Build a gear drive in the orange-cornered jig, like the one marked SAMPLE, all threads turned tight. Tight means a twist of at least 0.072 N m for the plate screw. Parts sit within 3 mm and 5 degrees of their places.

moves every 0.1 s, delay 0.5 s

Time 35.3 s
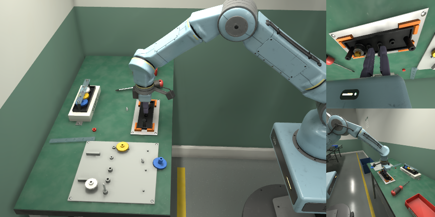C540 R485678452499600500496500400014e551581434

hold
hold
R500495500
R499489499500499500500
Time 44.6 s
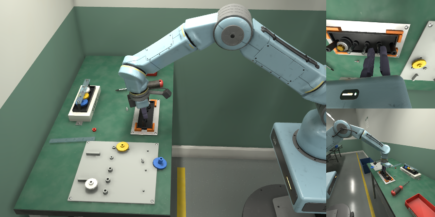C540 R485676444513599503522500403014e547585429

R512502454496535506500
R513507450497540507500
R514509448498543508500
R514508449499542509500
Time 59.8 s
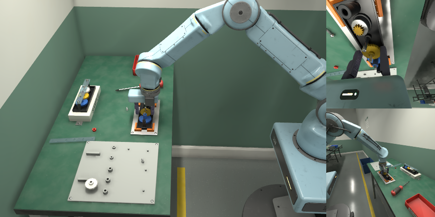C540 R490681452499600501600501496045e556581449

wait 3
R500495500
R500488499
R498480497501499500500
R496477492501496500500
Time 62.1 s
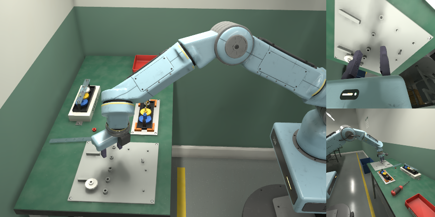C540 R464672399487598514576500565045e543590416

R496501492
hold
hold
hold
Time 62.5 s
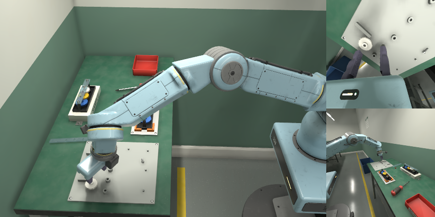C540 R455674380479597514557500582045e539601403

R497504502
R495509504
R494514505
R494515504
R495513502
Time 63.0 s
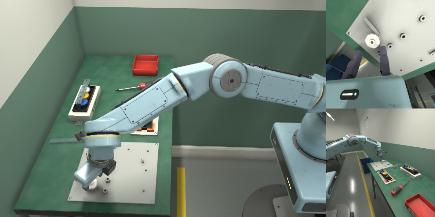C540 R454674377477596514553500585045e538604400

R497507500
R499503500
hold
hold
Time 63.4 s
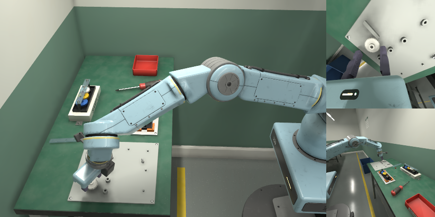C540 R452678378477596514553500585045e537607400

R500500500500500500460
R500500500500500500460
R500500500500500500460
R500500500500500500463
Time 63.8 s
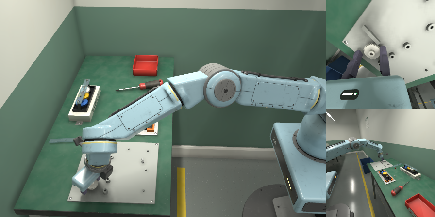C540 R450682379477596514553500585045e535611399

hold
hold
hold
hold
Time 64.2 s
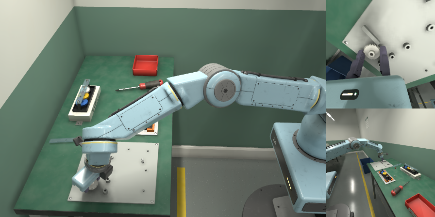C540 R450682379477596514553500585034e535611399

R500494500
R501488501
R504483508500503500500
R508481518500507500500
R514484531500512500500
R520490540500515500500
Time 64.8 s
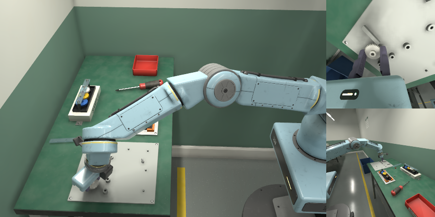C540 R450682379477596514553500585033e535611399

R523494547500517499500
R524495550500518499500e512473530
R524495552500519500500
R524495550500519500500
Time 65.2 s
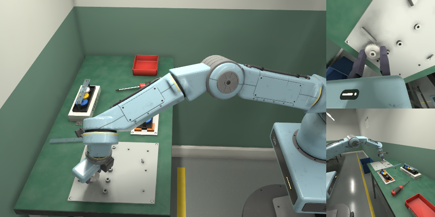C540 R452675383478596515557500582033e537604402

R524496550500519500500
R523496549500518500500
R524495551500519500500
R525495551500519499500
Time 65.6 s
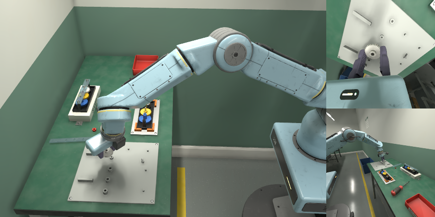C540 R462672403483596520576500565033e543591414

R524495550500519499500
R523496549500519500500
R522497545500517500500
R519499539500514500500
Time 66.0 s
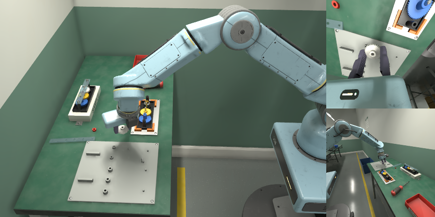C540 R474669427489596524593501538033e550580426

R513501527500510500500
R507503515500506500500
R502502506
hold
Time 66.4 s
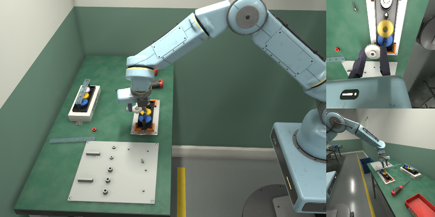C540 R485667449497597526600501509033e556575435

hold
R500500499
hold
hold
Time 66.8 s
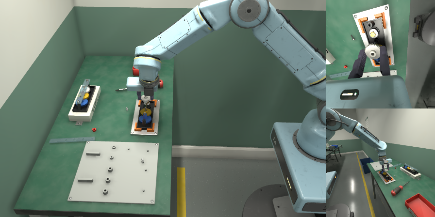C540 R490668459500597526600501497033e557574438

R500501500
R500503501
R500505501
R500505500
R499503500
hold
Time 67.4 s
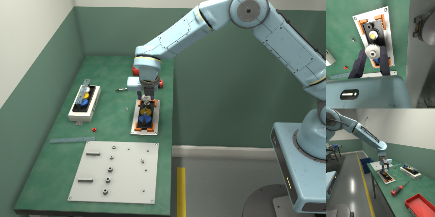C540 R490668460500597526600501496033e557575439

R500501500
hold
R500501500
R500506500
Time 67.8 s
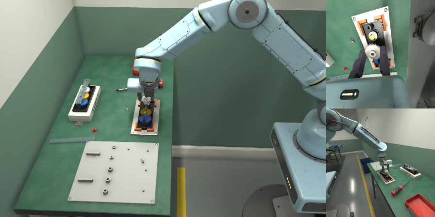C540 R489670460500597526600501496033e556575439

R500512500
R500516500
R500516500
R500512499
R501507499
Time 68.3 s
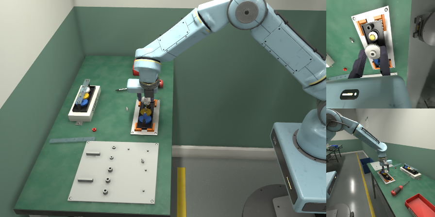C540 R489671460500597526600501496033e556576439

R501503500
hold
hold
R500500500500500500500
